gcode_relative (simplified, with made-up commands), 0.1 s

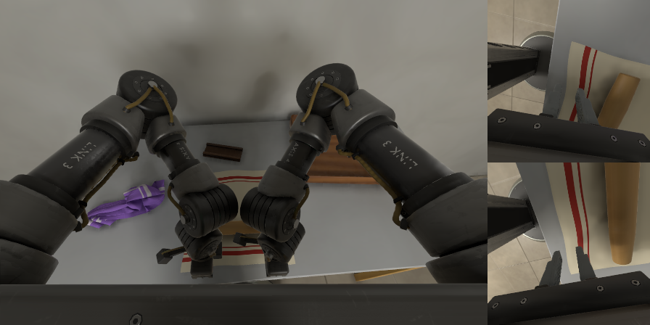R 236 -74 54, 0 0 -100, 100 5 0, 26. L 227 104 54, -7 7 -99, 100 6 -7, 26. Base. Head 0 54. Camera 123 0 667, 59 0 -81, 0 -100 0

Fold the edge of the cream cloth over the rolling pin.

T1 G91 G1 X1.1 Y-0.2 Z-10.1 A0.0 B0.0 C-1.5 S26.1
T2 G91 G1 X-0.2 Y0.2 Z-9.1 A-1.5 B-1.5 C1.5 S26.0
